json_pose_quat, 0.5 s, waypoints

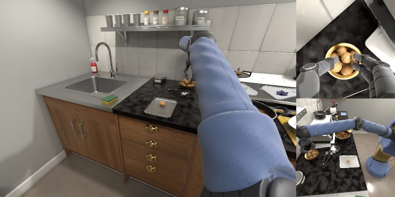R 671 -1077 83, -3 -7 -100, -95 31 0, 40, tips 0 -32 177, 15 31 178, -15 31 179. Base. Head -43 26. Camera 122 -71 422, 66 -61 -44, -68 -73 0
{"arm": {"position": [0.671, -1.077, 0.083], "rotation": [0.032, 0.586, -0.809, 0.021], "gripper": 0.040, "thumb": [0.000, -0.032, 0.177], "index": [0.015, 0.031, 0.178], "middle": [-0.015, 0.031, 0.179]}, "base": [0.000, 0.000, 0.000], "head": [-0.751, 0.449]}

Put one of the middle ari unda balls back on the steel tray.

{"arm": {"position": [0.667, -1.079, 0.063], "rotation": [0.032, 0.586, -0.809, 0.023], "gripper": 0.027, "thumb": [0.000, -0.027, 0.177], "index": [0.015, 0.022, 0.178], "middle": [-0.015, 0.025, 0.178]}, "base": [0.000, 0.000, 0.001], "head": [-0.749, 0.451]}
